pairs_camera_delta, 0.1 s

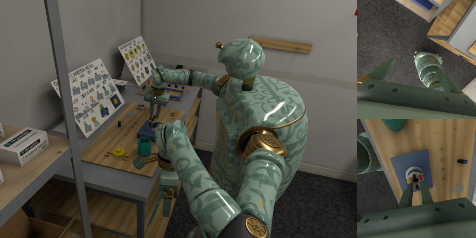R -119 -22 1244, -17 84 52, -96 -26 12, 21. L -33 225 740, -9 86 50, -1 -50 86, 110. Base. Camera 1586, 8 -86 -50

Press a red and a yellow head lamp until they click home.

R: position x=-2 y=+10 z=+6 rotation rx=+0.0 ry=+0.4 rz=-0.3 grip=-1 | L: position x=-2 y=-1 z=+1 rotation rx=-0.1 ry=+0.1 rz=-0.1 | base forward=+0 left=+0 turn_left=+0.0
